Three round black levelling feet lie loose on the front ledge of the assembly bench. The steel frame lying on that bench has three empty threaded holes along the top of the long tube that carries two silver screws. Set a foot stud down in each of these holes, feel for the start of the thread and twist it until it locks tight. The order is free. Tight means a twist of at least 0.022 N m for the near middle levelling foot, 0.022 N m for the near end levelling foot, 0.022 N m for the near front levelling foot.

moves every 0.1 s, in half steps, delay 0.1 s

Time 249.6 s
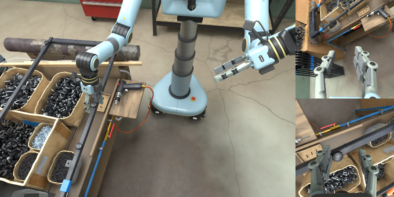C558 R428678355485594470461466414059e458653444 L549617343422562494537553576044e603638401

R466500531
R434500537
R444500519
R476502497
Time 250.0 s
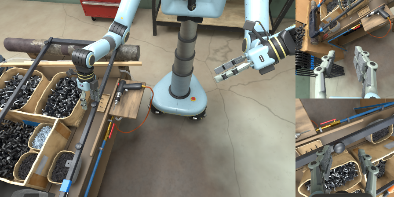C558 R419678361485594469460466415059e451653449 L548616343422562494537553576044e603638400

R515498481
R537498477
R550496473
R549498477
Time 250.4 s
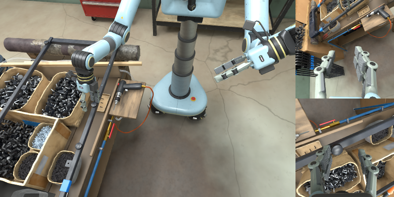C558 R424678357485594470461466414060e455652445 L549616343422562494537553576044e603638401

R532498492
R506498511
R464500530
R435500538
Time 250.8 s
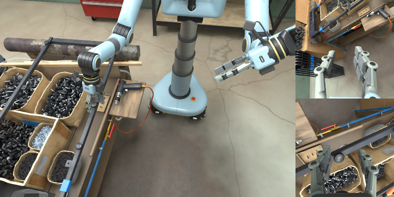C558 R426678358485594470461466415059e456654447 L549617343422562494537553576044e603638400

R449498526
R479500511
hold
hold
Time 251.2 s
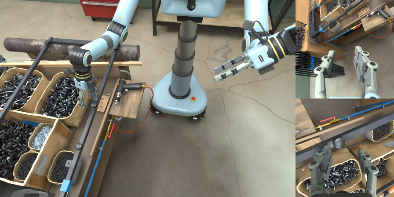C558 R419678361485594469461466415059e450653450 L549616343422562494537553576044e603638401

R497500494
R497500486
R513498480
R536498479
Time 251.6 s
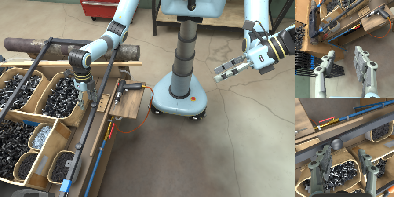C558 R419678360486594470461466414060e451652448 L548616343422562494537553576044e603638401

R549498474
R547498475
R531498493
R506498511
